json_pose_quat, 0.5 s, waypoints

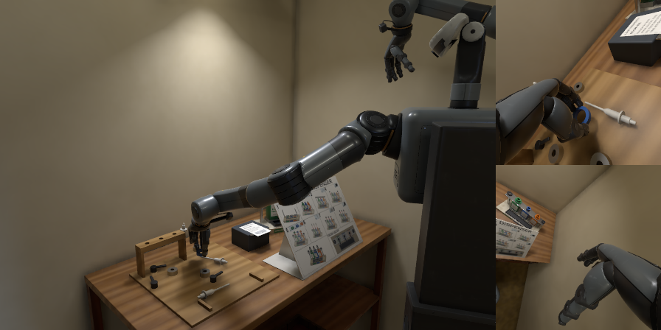R 386 116 691, -7 -39 -92, 89 39 -23, 96, tips 17 -13 122, 29 106 123, 6 107 125, -18 107 121. L 85 767 70, -1 -1 -100, -76 -65 2, 35, tips 17 -22 123, 26 -73 125, 6 -74 124, -14 -43 56. Base. Camera -967 267 653, 93 29 -23, 29 -96 -1
{"right": {"position": [0.386, 0.116, 0.691], "rotation": [0.078, 0.519, 0.830, -0.188], "gripper": 0.096, "thumb": [0.017, -0.013, 0.122], "index": [0.029, 0.106, 0.123], "middle": [0.006, 0.107, 0.125], "ring": [-0.018, 0.107, 0.121]}, "left": {"position": [0.085, 0.767, 0.070], "rotation": [0.007, 0.909, -0.417, -0.005], "gripper": 0.035, "thumb": [0.017, -0.022, 0.123], "index": [0.026, -0.073, 0.125], "middle": [0.006, -0.074, 0.124], "ring": [-0.014, -0.043, 0.056]}, "base": [0.000, 0.000, 0.000]}

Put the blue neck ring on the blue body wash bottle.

{"right": {"position": [0.387, 0.117, 0.691], "index": [0.029, 0.106, 0.124]}, "left": {"position": [0.248, 0.692, 0.136], "rotation": [0.007, 0.908, -0.420, -0.004], "gripper": 0.020, "thumb": [0.018, -0.033, 0.121], "index": [0.026, -0.069, 0.123], "middle": [0.006, -0.068, 0.123], "ring": [-0.013, -0.042, 0.057]}}
